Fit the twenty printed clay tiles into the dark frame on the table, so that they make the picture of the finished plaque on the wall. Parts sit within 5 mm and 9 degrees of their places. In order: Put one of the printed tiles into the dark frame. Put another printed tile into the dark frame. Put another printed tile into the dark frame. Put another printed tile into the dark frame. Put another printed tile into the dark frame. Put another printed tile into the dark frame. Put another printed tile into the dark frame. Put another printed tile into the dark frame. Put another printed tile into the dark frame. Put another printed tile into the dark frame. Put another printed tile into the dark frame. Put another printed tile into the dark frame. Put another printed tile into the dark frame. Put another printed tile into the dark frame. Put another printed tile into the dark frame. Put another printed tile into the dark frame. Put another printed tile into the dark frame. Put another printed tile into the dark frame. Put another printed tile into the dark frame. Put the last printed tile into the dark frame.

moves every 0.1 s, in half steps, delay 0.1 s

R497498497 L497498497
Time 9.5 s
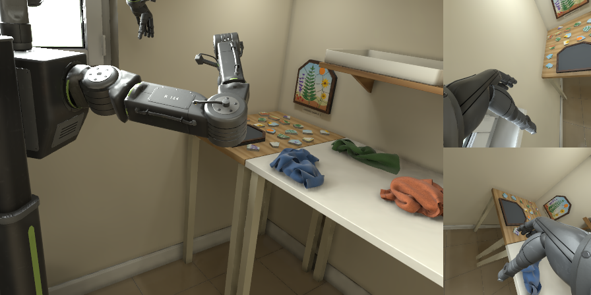C522 R507570532500600500520500598080t513490603i518589604m503590605r489590602l476588586e507559442 L433532589500600500480500402081t513510603i518411604m503410605r489410602l476412586e363499529

R497492497 L497494497
R497480497e500482500 L497480497e504486501
R499464499e500464500 L497464497e503468500
R497456500e500454500 L496456499e501456501
R497460497e500460500 L496462499e501462501
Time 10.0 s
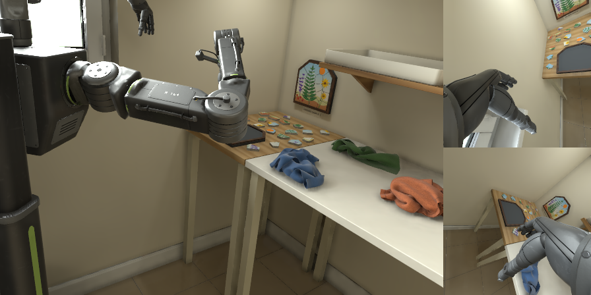C522 R507567532500600500520500598080t513490603i518589604m503590605r489590602l476588586e507557442 L433528589500600500480500402081t513510603i518411604m503410605r489410602l476412586e363497529

L496476499
hold
hold
L497498497
hold
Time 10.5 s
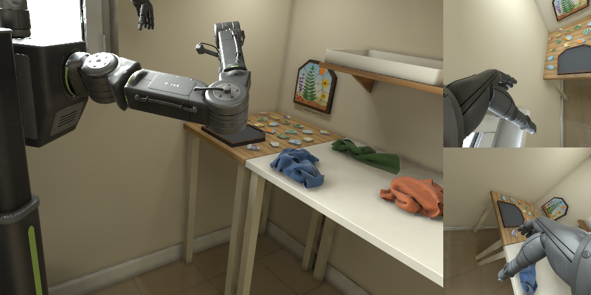C522 R507563531500600500520500598080t513490603i518589604m503590605r489590602l476588586e507552441 L433524590500600500480500402081t513510603i518411604m503410605r489410602l476412586e363491529

hold
L498514493499502504500t500497501i500503501m500503500r500503500l500502501
R497498500 L501534487498506509500t500492501i500509501m500509500r500509500l500506503e502514515
L506560479495510514500t500488501i500512501m500512500r500512500l500508504e502524527
L507580474492512517500t500488500i500512500m500512500r500512500e501532537
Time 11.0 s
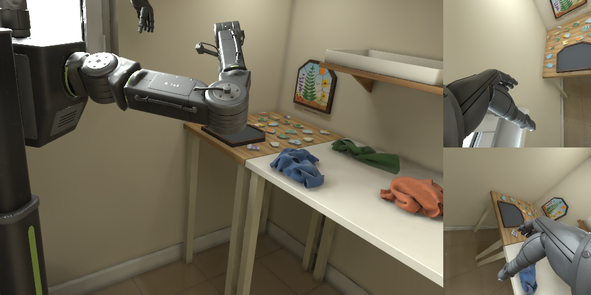C522 R507563531500600500520500598080t513490603i518589604m503590605r489590602l476588586e507552442 L434528588497600499478498402074t513505605i518418606m503417605r490416602l476416588e363492529

L510604466490516523500t500489500i500511500m500512500r500512500l501506503e507544545
L510620460487520526500t500489500i500510500m500512500r500511500l501509502e513558550
L510630454487522529500i500503500m500502500r500506500l500510501e516572553
L508632453486520527500t500499500i500501500m500501500r500501500l500503501e520580552
L507632452486520527500t500499500i500501500m500501500r500502500l500501499e526578543
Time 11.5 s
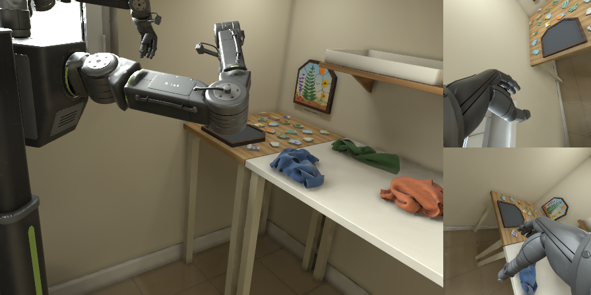C522 R507563532500600500520500598080t513490603i518589604m503590605r489590602l476588586e507552442 L435551581478597493468486406045t513489605i518432606m503431605r490432602l477430593e363501538

L504630452486520527500t500488498i500508499m500505499l500502499e531572529
L501628452484520526500t500499500i500502500m500502500l500499499e535566518
L498626452484520526500t500495500i500504500m500503500l500502500
L495626452484520523500t500504500i500498500m500500501
L494624451484520523500t500503500l500502500
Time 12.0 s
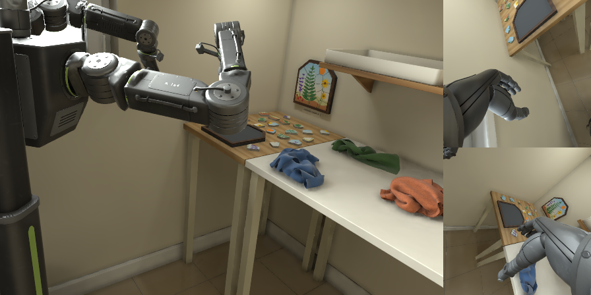C522 R507563532500600500520500598080t513490603i518589604m503590605r489590602l476588586e507552442 L436575572460591487460470413037t513484604i518436605m503434605r490434602l477430592e369515545

L490622449485518522500
L488620448484518520500
L485618448485518519500
L484616450485516519500
L482614448484516518500
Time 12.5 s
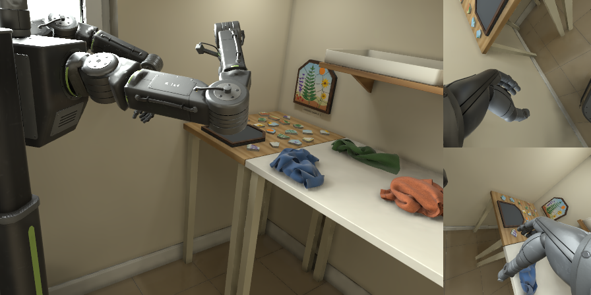C522 R507563532500600500520500598080t513490603i518589604m503590605r489590602l476588586e507552442 L434601562444581484455454423040t513487604i518435605m503434606r490434602l477432592e375530546

L480612448484516518500
L477610449484516515500e514584497
L474610446484516515500e511590494
L470608447485516513500e507588493
L468606446483514512500e501586490
